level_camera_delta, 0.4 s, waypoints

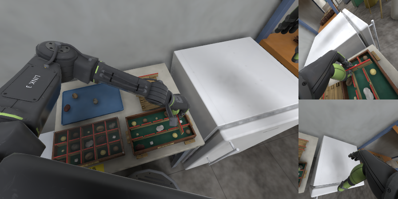R 344 216 315, 0 100 0, 20 0 98, 96, tips 15 -12 123, 21 106 124, 4 106 125, -13 107 122, -28 104 102. L 125 576 298, -1 100 0, -94 -1 -34, 0, tips 15 -37 124, 25 -51 126, 6 -54 125, -10 -41 59, -22 -41 54. Base. Head 12 56. Camera 659, 0 83 56, 100 0 0

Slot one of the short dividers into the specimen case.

R500500500500500500500 L505511495500507500499t501493498i498504498m500502498r500500500l501501501 B500500500
